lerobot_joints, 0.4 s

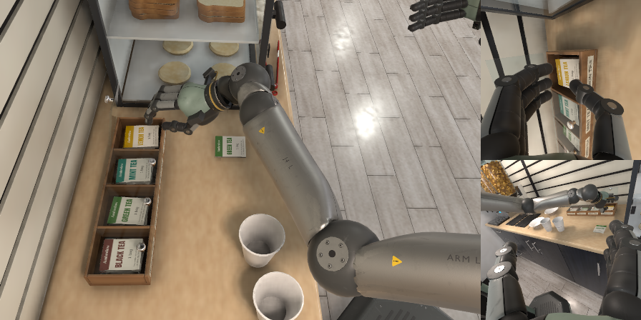R joints 12 56 3 119 -61 35 159, 465 -162 1206, 15 97 -17, 96 -19 -23, 126, tips 0 -75 145, 23 74 147, 0 74 147, -23 74 147. L joints 51 23 -50 67 -5 -70 75, 819 288 998, 67 42 -62, -53 -32 -79, 24, tips 0 22 145, 23 -20 147, 0 -20 147, -23 -20 146. Torso joints 822. Camera 322 617 1630, 38 -47 -80, -72 -69 6
{"right_j1.pos": 12.5, "right_j2.pos": 55.6, "right_j3.pos": 3.2, "right_j4.pos": 119.2, "right_j5.pos": -60.9, "right_j6.pos": 34.6, "right_j7.pos": 159.3, "right_grip.pos": 100, "right_thumb_x.pos": 0.0, "right_thumb_y.pos": -75.3, "right_thumb_z.pos": 145.1, "right_index_x.pos": 23.0, "right_index_y.pos": 73.6, "right_index_z.pos": 146.7, "right_middle_x.pos": 0.0, "right_middle_y.pos": 73.6, "right_middle_z.pos": 146.7, "right_ring_x.pos": -23.0, "right_ring_y.pos": 73.6, "right_ring_z.pos": 146.7, "left_j1.pos": 51.4, "left_j2.pos": 23.5, "left_j3.pos": -50.5, "left_j4.pos": 66.9, "left_j5.pos": -5.4, "left_j6.pos": -70.3, "left_j7.pos": 74.5, "left_grip.pos": 19, "left_thumb_x.pos": 0.0, "left_thumb_y.pos": 21.6, "left_thumb_z.pos": 145.2, "left_index_x.pos": 23.0, "left_index_y.pos": -20.0, "left_index_z.pos": 146.5, "left_middle_x.pos": 0.0, "left_middle_y.pos": -20.0, "left_middle_z.pos": 146.5, "left_ring_x.pos": -23.0, "left_ring_y.pos": -19.7, "left_ring_z.pos": 146.4, "t1.pos": 822.4}

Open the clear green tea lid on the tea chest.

{"right_j1.pos": 12.4, "right_j2.pos": 55.6, "right_j3.pos": 3.3, "right_j4.pos": 119.3, "right_j5.pos": -60.9, "right_j6.pos": 34.6, "right_j7.pos": 159.3, "right_grip.pos": 100, "right_thumb_x.pos": 0.0, "right_thumb_y.pos": -75.3, "right_thumb_z.pos": 145.1, "right_index_x.pos": 23.0, "right_index_y.pos": 73.6, "right_index_z.pos": 146.8, "right_middle_x.pos": 0.0, "right_middle_y.pos": 73.6, "right_middle_z.pos": 146.8, "right_ring_x.pos": -23.0, "right_ring_y.pos": 73.6, "right_ring_z.pos": 146.8, "left_j1.pos": 51.4, "left_j2.pos": 24.0, "left_j3.pos": -48.5, "left_j4.pos": 67.9, "left_j5.pos": -7.0, "left_j6.pos": -70.3, "left_j7.pos": 73.4, "left_grip.pos": 25, "left_thumb_x.pos": 0.0, "left_thumb_y.pos": 26.6, "left_thumb_z.pos": 145.2, "left_index_x.pos": 23.0, "left_index_y.pos": -25.0, "left_index_z.pos": 146.5, "left_middle_x.pos": 0.0, "left_middle_y.pos": -25.0, "left_middle_z.pos": 146.5, "left_ring_x.pos": -23.0, "left_ring_y.pos": -24.7, "left_ring_z.pos": 146.4, "t1.pos": 822.5}
